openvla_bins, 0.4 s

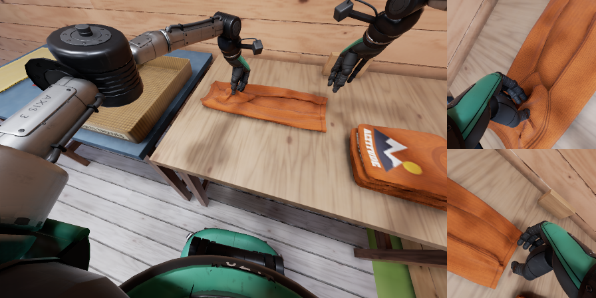R 352 -203 471, -4 72 69, 32 -65 69, 34, tips 15 22 124, 22 71 125, 4 71 125, -13 72 122, -28 74 109. L 53 -233 596, -17 71 68, -65 44 -62, 17, tips 15 -30 125, 21 -62 125, 4 -63 126, -13 -62 122, -28 -65 109. Base. Head 11 46. Camera 1218, -4 -54 -84

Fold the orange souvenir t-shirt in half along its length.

128 128 128 128 128 128 91 128 128 128 128 128 128 128 128 128 128 128 128 128 128 128 130 126 129 133 132 125 57 128 129 128 128 127 129 128 127 128 128 126 128 128 127 128 128 128 128 128 128
